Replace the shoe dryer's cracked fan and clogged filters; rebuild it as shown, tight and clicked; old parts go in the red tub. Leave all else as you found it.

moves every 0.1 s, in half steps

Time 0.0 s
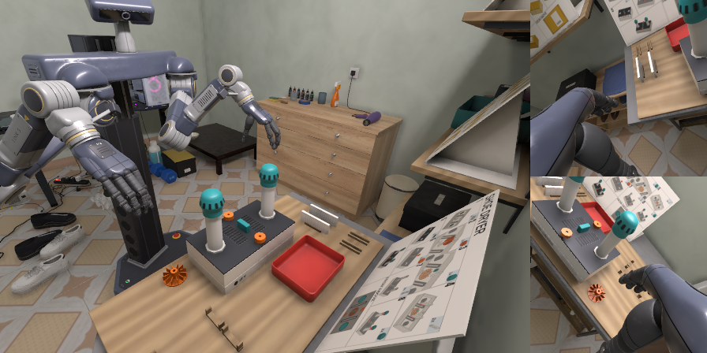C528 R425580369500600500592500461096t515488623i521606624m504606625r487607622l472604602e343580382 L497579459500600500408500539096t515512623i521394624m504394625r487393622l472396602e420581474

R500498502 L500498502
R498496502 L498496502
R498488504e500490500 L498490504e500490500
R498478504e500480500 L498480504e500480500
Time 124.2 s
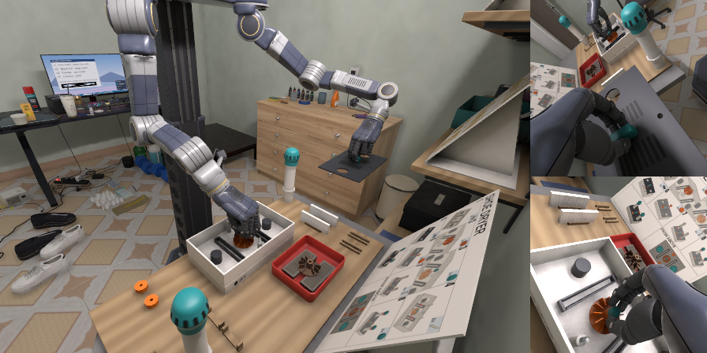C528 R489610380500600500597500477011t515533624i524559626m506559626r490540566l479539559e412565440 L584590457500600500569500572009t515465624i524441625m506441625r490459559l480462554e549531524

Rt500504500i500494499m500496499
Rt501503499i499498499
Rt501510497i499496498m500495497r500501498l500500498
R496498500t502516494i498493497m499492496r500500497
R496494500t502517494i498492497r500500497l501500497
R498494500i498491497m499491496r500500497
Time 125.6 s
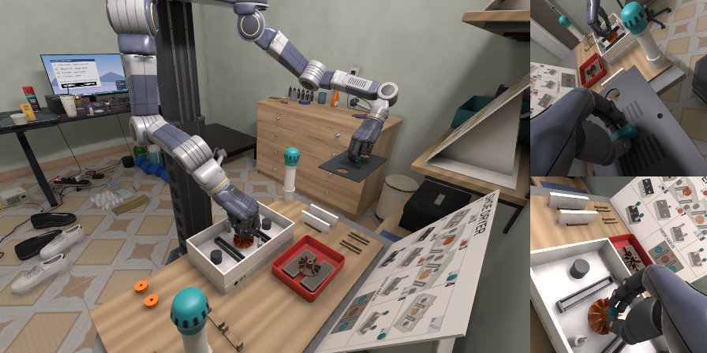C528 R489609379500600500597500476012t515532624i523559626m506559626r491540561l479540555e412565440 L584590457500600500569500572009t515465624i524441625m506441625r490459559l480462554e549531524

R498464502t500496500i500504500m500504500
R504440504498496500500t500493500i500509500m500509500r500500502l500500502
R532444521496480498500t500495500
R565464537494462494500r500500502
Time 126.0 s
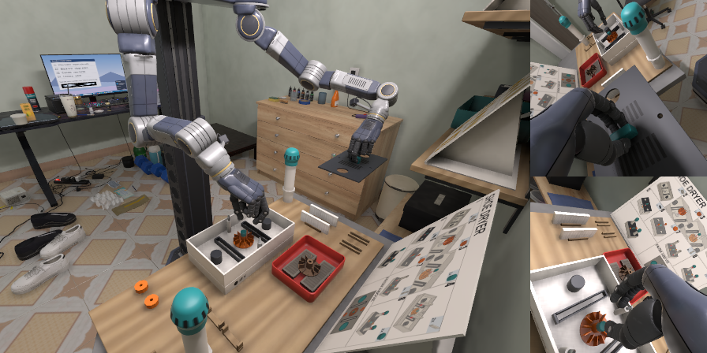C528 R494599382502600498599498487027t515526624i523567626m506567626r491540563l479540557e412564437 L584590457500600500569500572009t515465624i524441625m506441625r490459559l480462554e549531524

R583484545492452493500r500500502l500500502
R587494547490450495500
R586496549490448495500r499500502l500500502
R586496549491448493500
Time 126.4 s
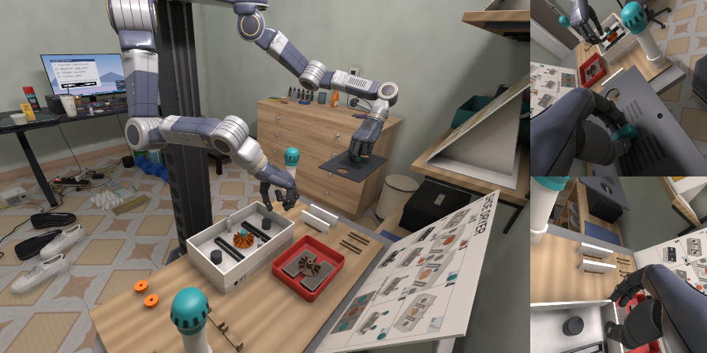C528 R514597392507599492597495525028t515525624i523568626m506568626r490540565l478540559e418562424 L584590456500600500569500572009t515465624i524441625m506441625r490459559l480462554e549531524

R589496547491450493500
R588498549488450495500r500500501l501499501
R588498549486450497500
R583502547486452497500
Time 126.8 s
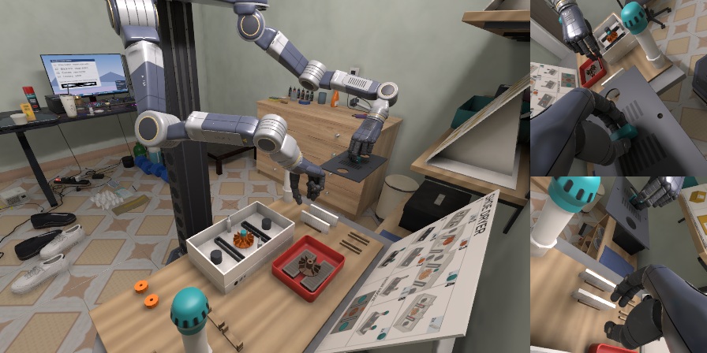C528 R534597403512598487580498560028t515525624i523568626m506568626r490540566l479539560e432554412 L584590457500600500569500572009t515465624i524441625m506441625r490459559l480462554e549531524

R565528535490462497500
R542560525494474498500
R519572512496486498500
R502566502
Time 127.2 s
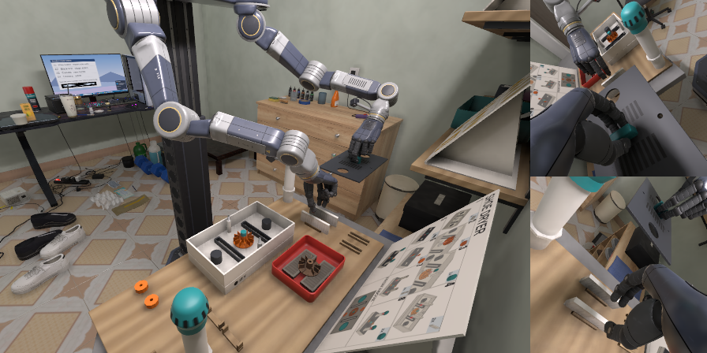C528 R543609407515598485569501573028t515525624i523568626m506568626r490540566l479539560e444548410 L584590457500600500569500572009t515465624i524441625m506441625r490459559l480462554e549531524

R494540500
R494514500
hold
hold
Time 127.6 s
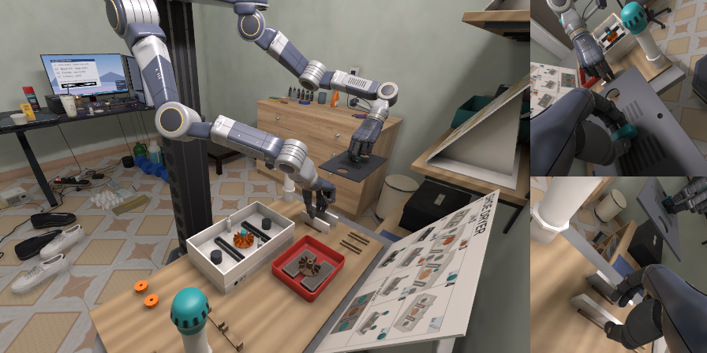C528 R543613407516598485569500572028t515525624i523568626m506568626r490540566l479539560e445549411 L584590457500600500569500572009t515465624i524441625m506441625r490459559l480462554e549531524

R496512502t500505500i500495500m500495500
R496526502i500494500m500494500
R498528500t500505500i500494500m500494500
R498520500t500505500i500494500m500494500
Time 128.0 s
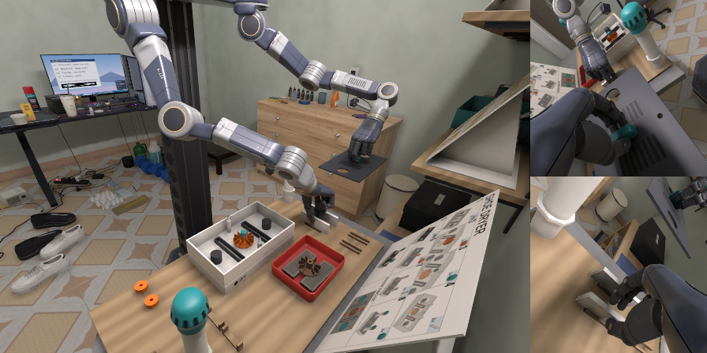C528 R543618407516598485569500572016t515531624i523562626m506562626r490540566l479539560e447548412 L584590457500600500569500572009t515465624i524441625m506441625r490459559l480462554e549531524

R496510500t500505500i500494500m500494500
Rt500505500i500494500m500494500
Rt500505500i500493499m500494499
Rt500505500i500493499m500493499
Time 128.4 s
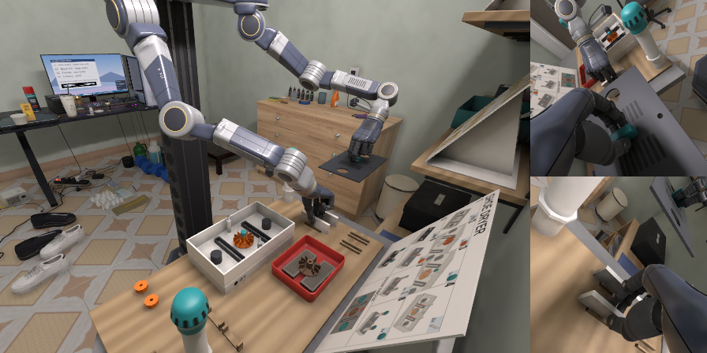C528 R543619407516598485569500572006t515535625i524555626m506555626r490540566l479539560e447548413 L584590457500600500569500572009t515465624i524441625m506441625r490459559l480462554e549531524

Rt501505498i500498499m500497498l500500499
Rt501512495i499496498m500496497r500501498l500500498
Rt502519493i498494497m499494496r500500497l501500497
Ri498492496m499492496r500500497
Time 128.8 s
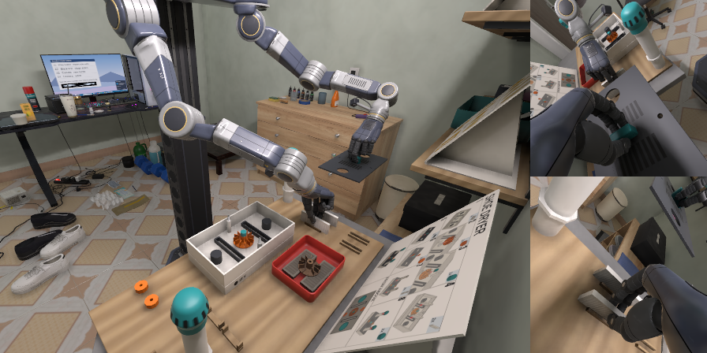C528 R543619407516598485569500572004t515536624i524555626m507555625r490540564l479539558e447548413 L584590457500600500569500572009t515465624i524441625m506441625r490459559l480462554e549531524

Ri498491497r500500497l501500497
R496492502r500500497
R496480500r500500497l500500498
R494452498r500500497l500500498e487496483
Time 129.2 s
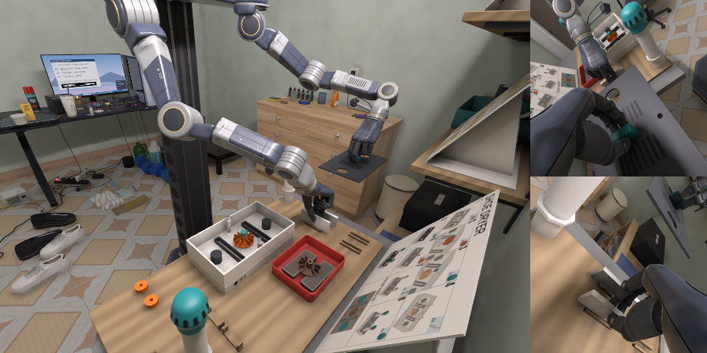C528 R543616407516598485569500572003t515537624i524555626m506555625r490540560l479539555e446549412 L584590457500600500569500572009t515465624i524441625m506441625r490459559l480462554e549531524

R486424495
R467414483502500500500r500501497l500501498
R446420472
R429436460
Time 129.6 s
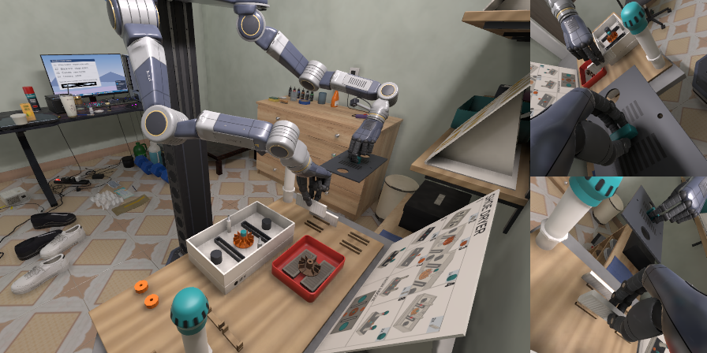C528 R535599402516598485569499572003t515537624i524554626m506555625r490540557l479540552e438550408 L584590457500600500569500572009t515465624i524441625m506441625r490459559l480462554e549531524

R415456453i498491496r500501499l500501499
R408474449502500502500
R406486446
R404494446r499501499l500501499
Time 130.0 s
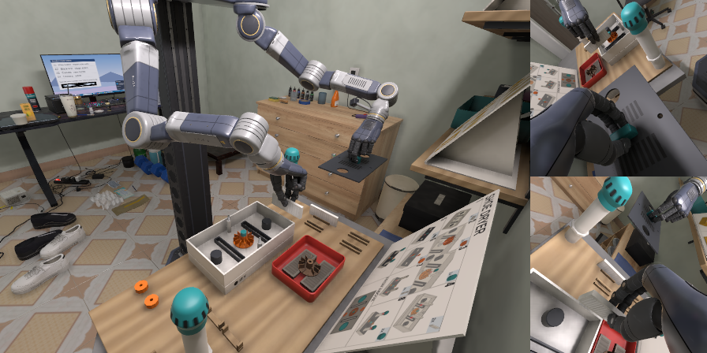C528 R515594391516598486569499572003t515537624i524554625m506555625r490541557l478541552e425554409 L584590457500600500569500572009t515465624i524441625m506441625r490459559l480462554e549531524

R404498446502500500500e449510506
R404500446
R404502446
R404506448
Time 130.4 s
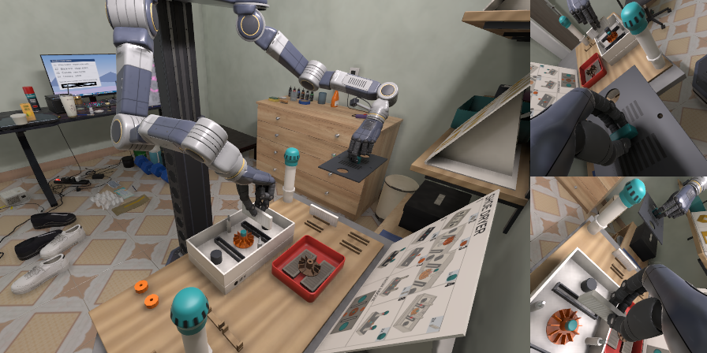C528 R495594379516598487570498572003t515537624i524554625m506555625r490542556l478542551e414557412 L584590457500600500569500572009t515465624i524441625m506441625r490459559l480462554e549531524

R408512449502500502500
R425526458
R448534472
R471524486
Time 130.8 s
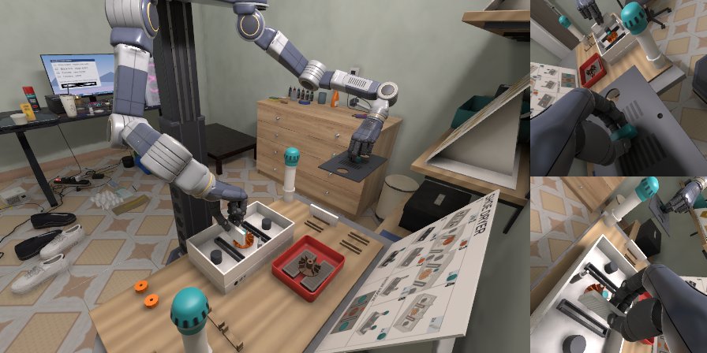C528 R481599371516598488570498572003t515537624i524554625m506555625r490542556l478542551e410558414 L584590456500600500569500572009t515465624i524441625m506441625r490459559l480462554e549531524

hold
hold
hold
hold
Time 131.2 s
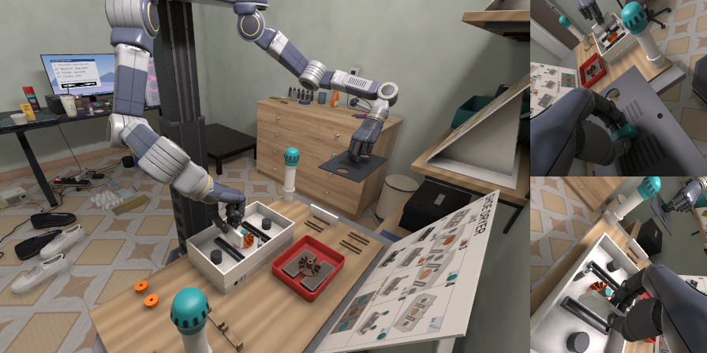C528 R481600371515598488570498572003t515537624i524554625m506555625r490542556l478542551e409558414 L584590457500600500569500572009t515465624i524441625m506441625r490459559l480462554e549531524

R498514500504500502500
R500528500508500505500
R500532500510500505500
R500528500508500505500
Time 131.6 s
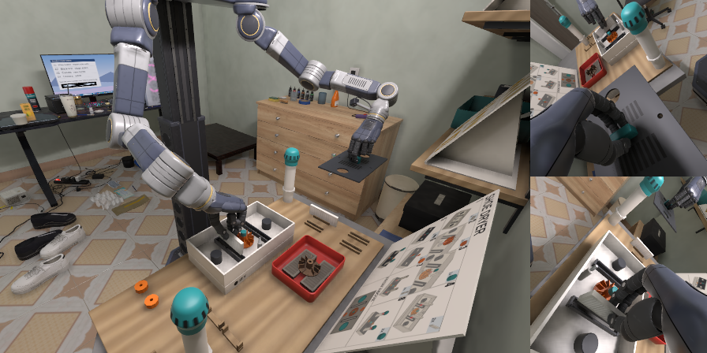C528 R481606371512599493570497572003t515537624i524554625m506555625r490542556l478542551e411557412 L584590456500600500569500572009t515465624i524441625m506441625r490459559l480462554e549531524

R500522500504500502500
R498518502
R500512500
R502506496
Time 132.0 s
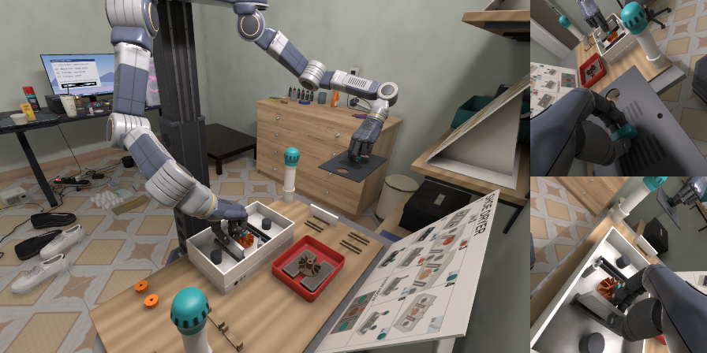C528 R481609371511599494570496572003t515537624i524554625m506555625r490542556l478542551e412556411 L584590457500600500569500572009t515465624i524441625m506441625r490459559l480462554e549531524

R500506498496500496500
R496510504493500491500
R494512506491500491500
R494510506492500493500
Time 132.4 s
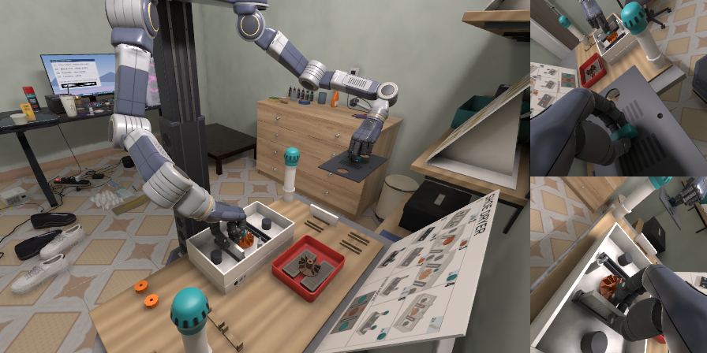C528 R481611371516598490569496572003t515537624i524554625m506555625r490542556l478542551e411558414 L584590456500600500569500572009t515465624i524441625m506441625r490459559l480462554e549531524

R496506506
hold
hold
Rt501509497i499496498m500496498
R496500500500498500500t501500500i500500501m500499500
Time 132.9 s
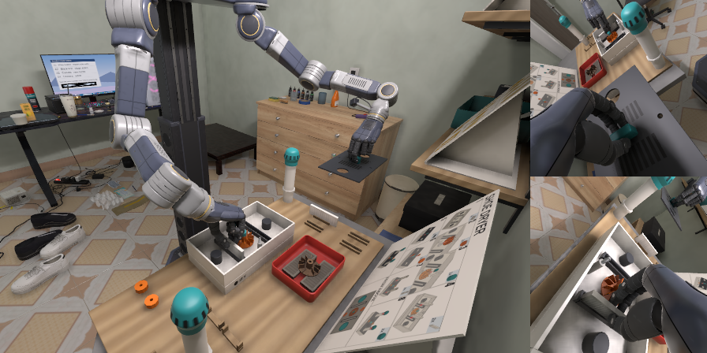C528 R481612371517598488569497572004t515536624i524555625m507555625r490542556l478542551e410558415 L584590457500600500569500572009t515465624i524441625m506441625r490459559l480462554e549531524

Rt500498500i500501500m500501500
R498494502500500500500t500497500i500502500m500503500
R500466504t500497500i500504499m500504500
R506438506t500493500i500509500m500509500r500499502l500499501
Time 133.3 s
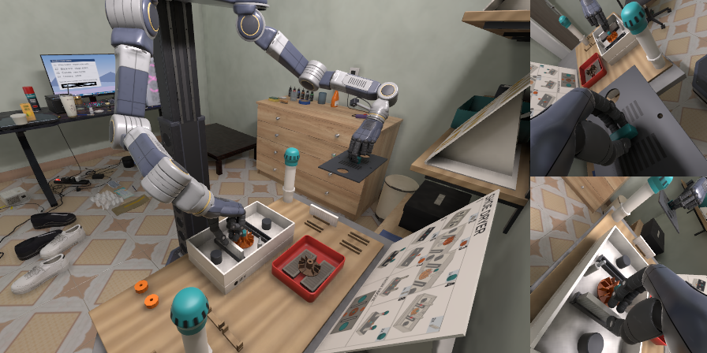C528 R481609371517598488569497573010t515533624i524557625m507558626r490542556l478542551e410558415 L584590456500600500569500572009t515465624i524441625m506441625r490459559l480462554e549531524

R530442522498502498500t500492500i500511500m500511500r501497503l501497503
R561462541m500508500r500499506l500499504e512498495
R578482552498500498500r500500504l501499503
R582492553496500498500r500500503l500501504
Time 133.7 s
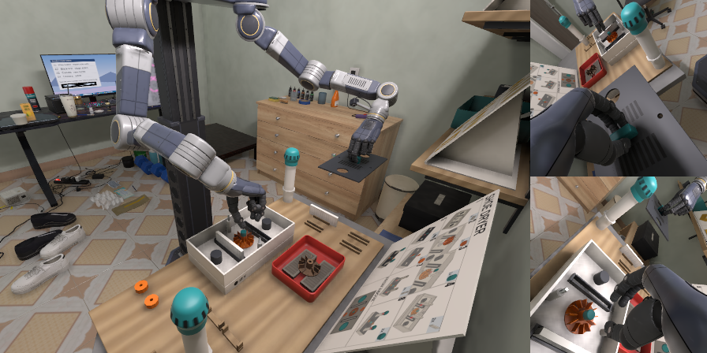C528 R495600380518597487569497572028t515525624i524568625m507568626r490540562l478540555e412558415 L584590457500600500569500572009t515465624i524441625m506441625r490459559l480462554e549531524

R584498557496500498500r500500502
R584498557496500498500r500500502l500500503
R582498557496500498500r500500502
R582498555496500498500r500500502
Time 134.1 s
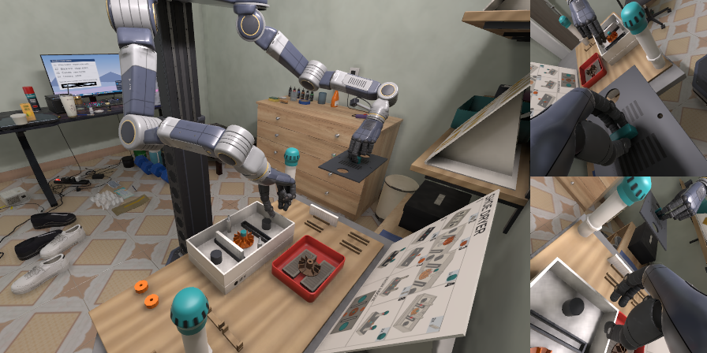C528 R514600392518597484569499572029t515525624i524568625m507568626r490540564l478540559e420557414 L584590457500600500569500572009t515465624i524441625m506441625r490459559l480462554e549531524

R582496555496500496500r500500502
R582496555496500496500l501499501
R582498555
R582498555496500498500
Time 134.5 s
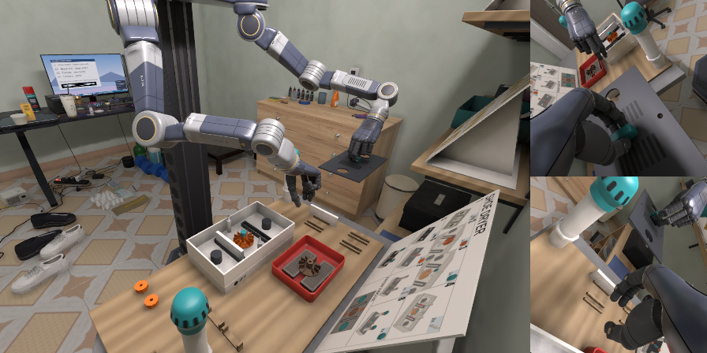C528 R532600404520596482569499572029t515525624i524568625m507568626r490540566l479539560e431554411 L584590457500600500569500572009t515465624i524441625m506441625r490459559l480462554e549531524

R582496555496500496500
R580500552496500496500e567470495
R569522546e562472501
R551544534498502498500
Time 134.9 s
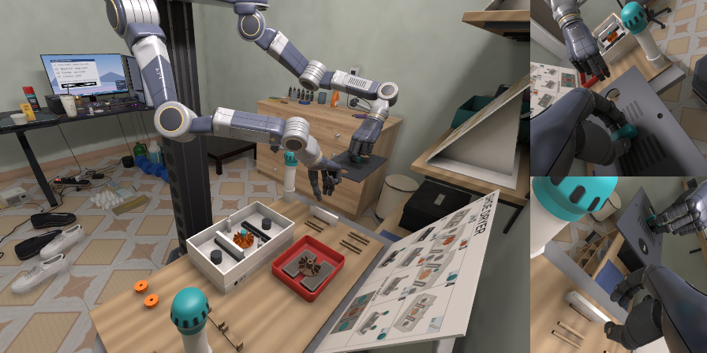C528 R549603415521596480569500572029t515525624i524568625m507568626r490540566l479539560e445549411 L584590457500600500569500572009t515465624i524441625m506441625r490459559l480462554e549531524

R527558518498502498500
R506560504
R494538498
hold
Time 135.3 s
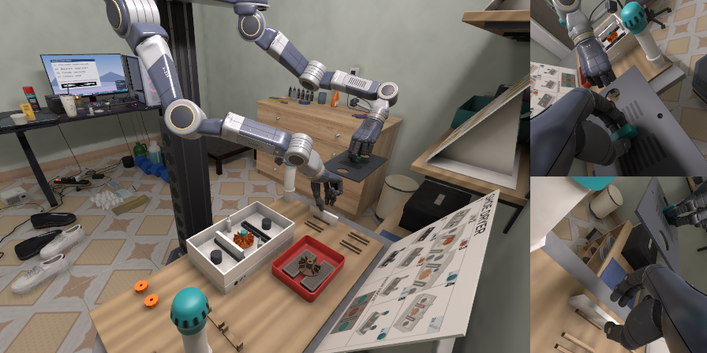C528 R552613416521595479570500572029t515525624i524568625m507568626r490540566l479539560e449548414 L584590457500600500569500572009t515465624i524441625m506441625r490459559l480462554e549531524

hold
hold
R496514500t500504500i500496500m500495500
R496528498500498500500t500505500i500495500m500494500
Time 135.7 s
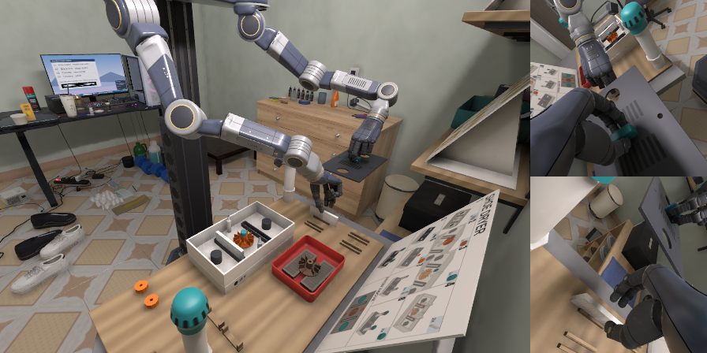C528 R551615416521596479570500572024t515527624i524566626m507566626r490540566l479539560e450548414 L584590457500600500569500572009t515465624i524441625m506441625r490459559l480462554e549531524

R496528498t500505500i500495500m500494500
R496520498t500504500i500494500m500494500
R496512500t500504500i500495500m500494500
Rt500504500i500494500m500494500
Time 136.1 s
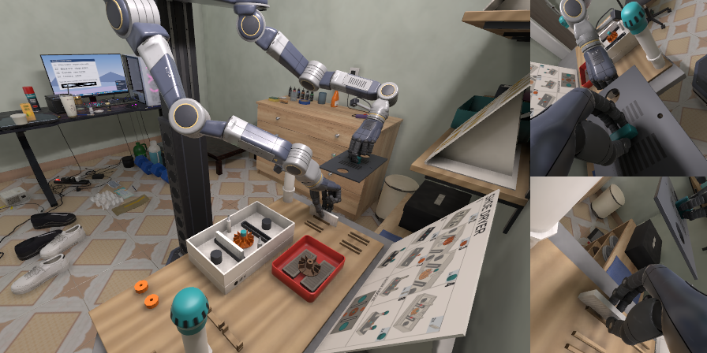C528 R552619416521595479569500572011t515532624i524559626m507558626r490540566l479539560e451547416 L584590457500600500569500572009t515465624i524441625m506441625r490459559l480462554e549531524

Rt500504500i500494500m500494500
Rt500504500i500494500m500494500
Rt500501500i500494500m500498499
Rt501507498i499497499m499497498r500500499l500500499
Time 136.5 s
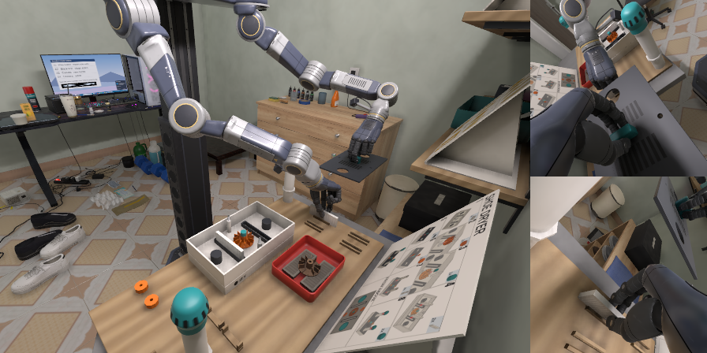C528 R552619416522595479569500572006t515533625i524554627m507554626r490540566l479539560e451547416 L584590457500600500569500572009t515465624i524441625m506441625r490459559l480462554e549531524

Rt501514495i498495497m499494496r500500497l500500498
Rt502519493i498494496m499492496l501500497
Rt502517494i498493496r500500497
Rt502517494i498491497m499491496r500500497l501501497
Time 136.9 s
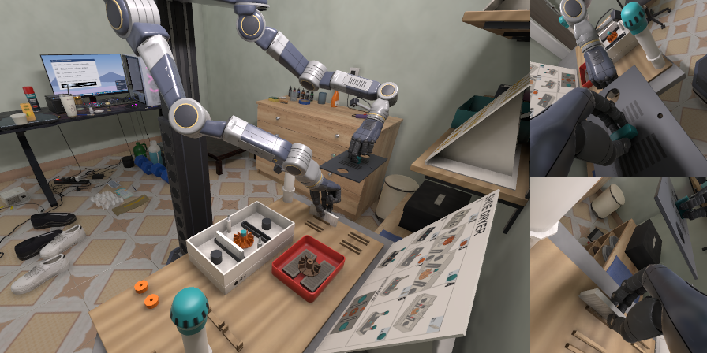C528 R552619416521595479569500572003t515536624i524554625m506554625r490540562l479539557e451547416 L584590457500600500569500572009t515465624i524441625m506441625r490459559l480462554e549531524

Ri498491497r500500497
Rr500500497l500500498
Rr500500497l500500498
R496496502
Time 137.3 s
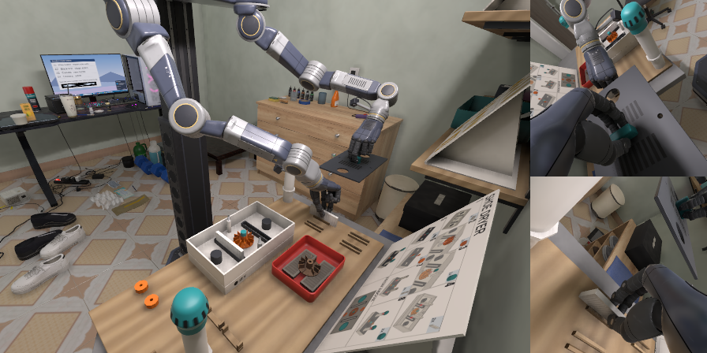C528 R552619416521595479569500572003t515536624i524554626m505554626r490540559l479539554e451547416 L584590457500600500569500572009t515465624i524441625m506441625r490459559l480462554e549531524

hold
Rt502517494r500501499l500501498
hold
hold
R496490500r499501499l500501499
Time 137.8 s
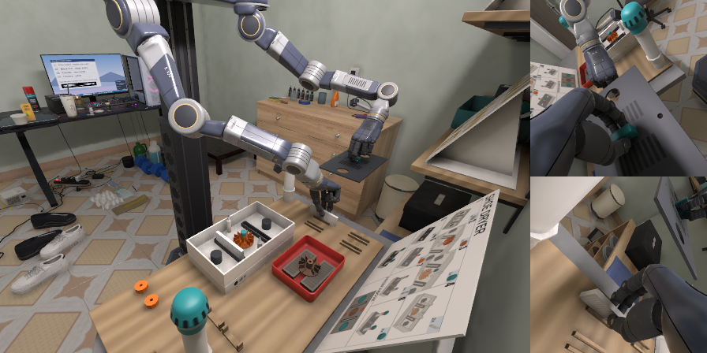C528 R551619416521595479569500572003t515536624i524554626m505554626r491540558l479541551e451547416 L584590457500600500569500572009t515465624i524441625m506441625r490459559l480462554e549531524

R496480500
R492454497
R482430495498498498500r500502499
R461422483
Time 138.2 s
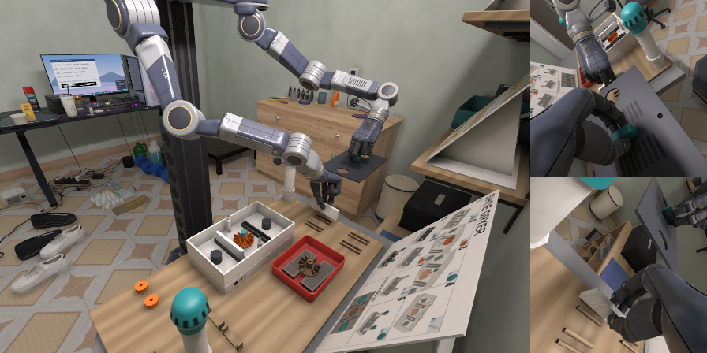C528 R550610415522595479569500573003t515536624i524554626m505553626r490542556l478541551e447549413 L584590457500600500569500572009t515465624i524441625m506441625r490459559l480462554e549531524

R440430473500498500500
R423446462
R413464457e432522495
R407480457e432522503
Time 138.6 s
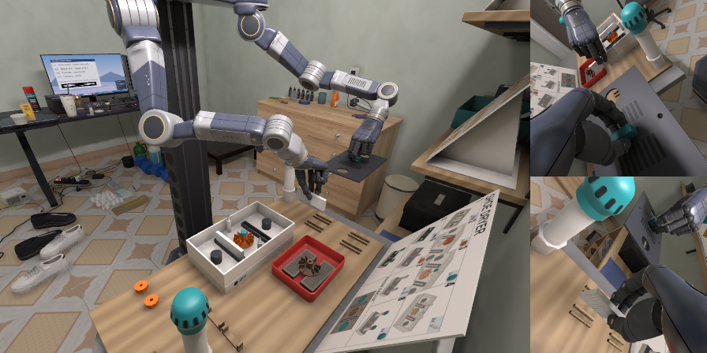C528 R535598408523595479568500573003t515536624i524554626m505553626r490543556l478541551e432554411 L584590457500600500569500572009t515465624i524441625m506441625r490459559l480462554e549531524

R405490454500498500500
R405496454
R405498454
R405502454502498502500
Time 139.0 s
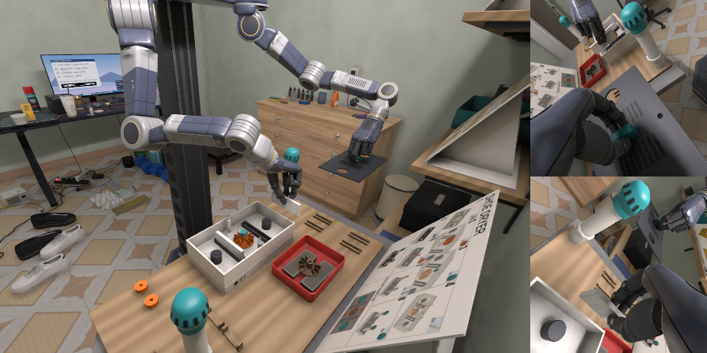C528 R518596399524595479568499574003t515536624i524554626m505553626r490543556l478541551e418559417 L584590457500600500569500572009t515465624i524441625m506441625r490459559l480462554e549531524

R407508455
R421516462500498500500
R440520471t501517494
R465514485
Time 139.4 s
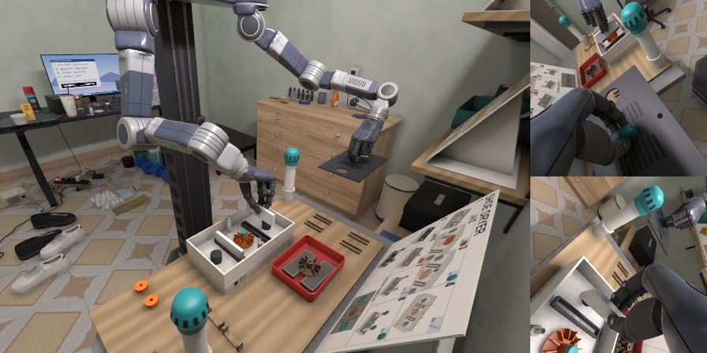C528 R500598390524595479567499574003t515536624i524554626m505553626r490543556l478541551e412562424 L584590457500600500569500572009t515465624i524441625m506441625r490459559l480462554e549531524

hold
hold
hold
hold
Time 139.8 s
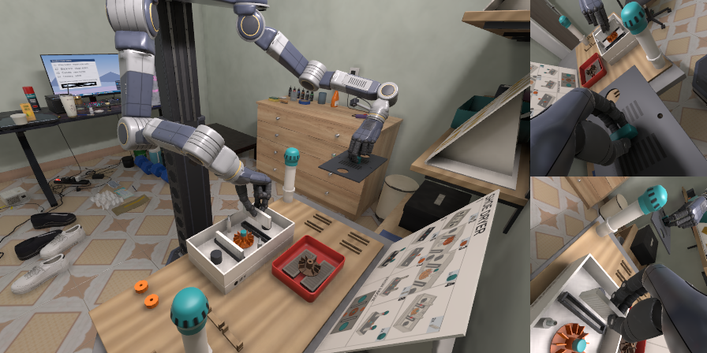C528 R497600389524595479567499574003t514536624i524554626m505554626r490543556l478541551e411562424 L584590457500600500569500572009t515465624i524441625m506441625r490459559l480462554e549531524

hold
R498500500
hold
R498500500
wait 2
R498524500508498507500
R498546500513498513500
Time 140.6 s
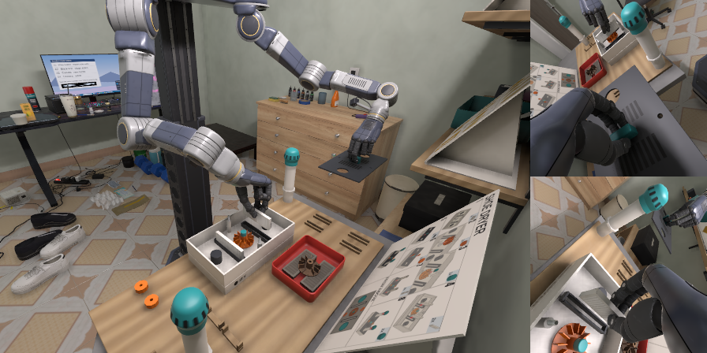C528 R497602389522596482566499575003t514536624i524554626m505554626r490543556l478541551e412561423 L584590457500600500569500572009t515465624i524441625m506441625r490459559l480462554e549531524

R498540500
R498524500
R500512498500500500500
R502506498
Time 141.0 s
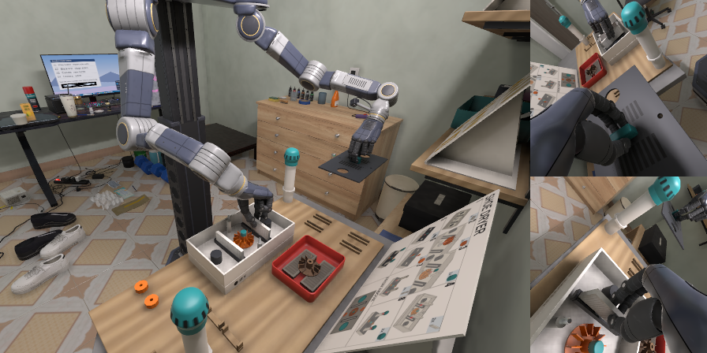C528 R498609388518597485566499575003t514536624i524554626m505554626r490543556l478541551e413561420 L584590456500600500569500572009t515465624i524441625m506441625r490459559l480462554e549531524

R500508500496500496500
R494512504493500491500
R492512505491500491500
R494510504492500493500
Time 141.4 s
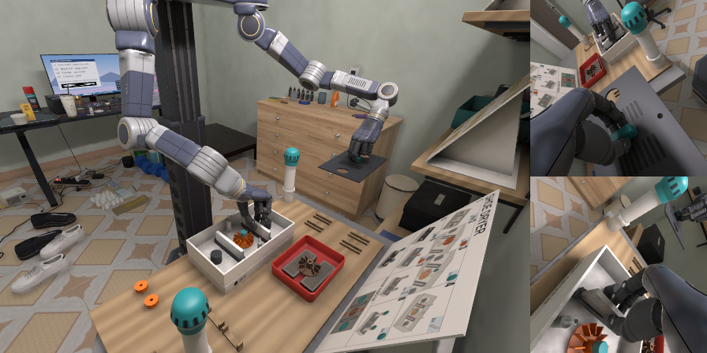C528 R498611388522596481566499575003t514536624i524554626m505554626r490543556l478541551e412562424 L584590457500600500569500572009t515465624i524441625m506441625r490459559l480462554e549531524

R496506504496500496500
hold
hold
hold
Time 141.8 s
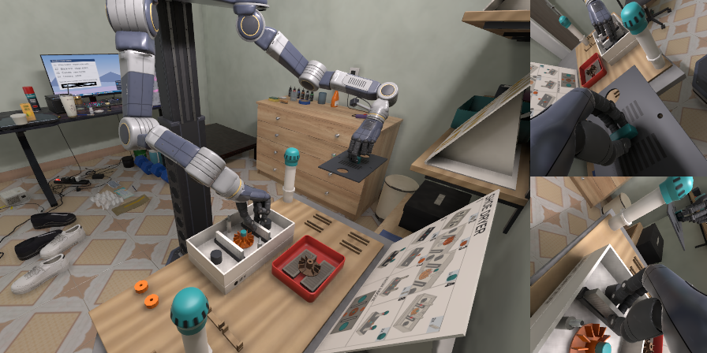C528 R497612389524595480566499575003t514536624i524554626m505554626r490543556l478541551e412562426 L584590457500600500569500572009t515465624i524441625m506441625r490459559l480462554e549531524

Rt500508497i499495498m500496498 L466496469
R496498500t499500500i500499500m500499500 L437498437500502500500
Rt500499500i500502500m500502500 L422498422
R496492500t500498500i500503500m500503500 L420496421
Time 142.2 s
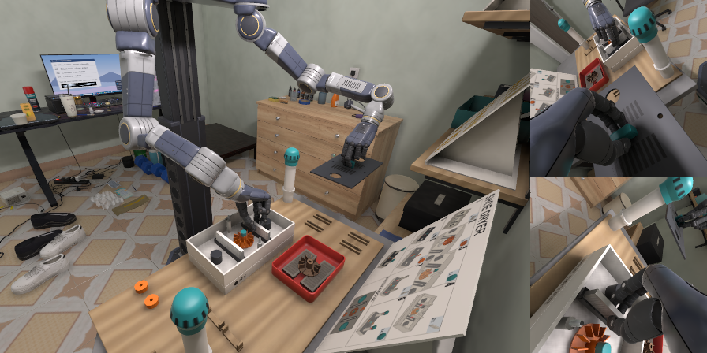C528 R497612389524595480566499575006t514534624i524555626m505554626r490543556l478541551e412562426 L574590446500600500570500572009t515465624i524441625m506441625r490459559l480462554e547535521

R496462500t500497500i500504500m500504500 L420498421e491510467
R491434493502502500500t500493500i500509500m500510500r500499502l500499501 L422498424e493504461
R464442469506510502500t501485500i500516500m500517500r500497503l500498505 L422498424e493502455
R438466447512520505500t501486500i500516500m500517500r500498506l500499504 L422498424500500502500e492502449
